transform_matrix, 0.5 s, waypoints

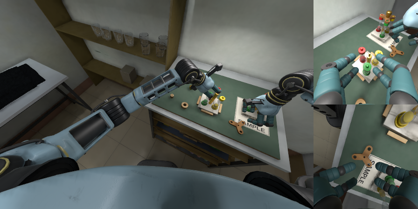R 368 -421 98, -6 0 -100, 100 1 -6, 35, tips 19 -26 110, 19 25 110, -19 25 110, -19 -26 110. L 482 -247 162, 24 -73 -64, -95 -32 0, 44, tips 19 30 131, 19 -30 131, -19 -25 131, -19 25 131. Base. Camera 123 1 552, 54 4 -84, 6 -100 0
right matrix: -0.014 0.998 -0.061 0.368 1.000 0.014 0.003 -0.421 0.004 -0.061 -0.998 0.098; gripper: 0.035; thumb: 0.019 -0.026 0.110; index: 0.019 0.025 0.110; middle: -0.019 0.025 0.110; ring: -0.019 -0.026 0.110
left matrix: 0.201 -0.949 0.245 0.482 -0.605 -0.317 -0.731 -0.247 0.771 -0.001 -0.637 0.162; gripper: 0.044; thumb: 0.019 0.030 0.131; index: 0.019 -0.030 0.131; middle: -0.019 -0.025 0.131; ring: -0.019 0.025 0.131
base: 0.000 0.000 0.000

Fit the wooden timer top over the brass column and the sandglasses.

right matrix: -0.014 0.999 -0.053 0.368 1.000 0.014 -0.003 -0.420 -0.003 -0.053 -0.999 0.038; thumb: 0.018 -0.025 0.110; index: 0.019 0.026 0.110; middle: -0.019 0.026 0.110
left matrix: 0.328 -0.889 0.320 0.478 -0.606 -0.458 -0.651 -0.130 0.725 0.020 -0.689 0.189; gripper: 0.042; index: 0.019 -0.029 0.131; middle: -0.019 -0.029 0.131; ring: -0.019 0.029 0.131
